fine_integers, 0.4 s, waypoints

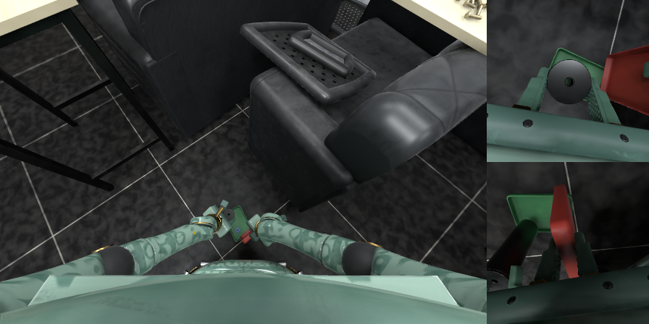R 306 -46 173, -3 20 -98, -76 -64 -11, 19. L 372 64 177, 30 -35 -89, -76 -65 0, 49. Base. Head 0 69. Camera 281 0 1039, 36 0 -93, 0 -100 0
30566,-4609,17348,-26951,12409,1711,1923,37178,6423,17669,26079,-12109,6375,4903,0,0,0,9,11983

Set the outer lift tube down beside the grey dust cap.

30573,-4597,17373,-26946,12406,1711,0,37171,6415,17760,26074,-12106,6391,3910,-732,3370,2,9,11977
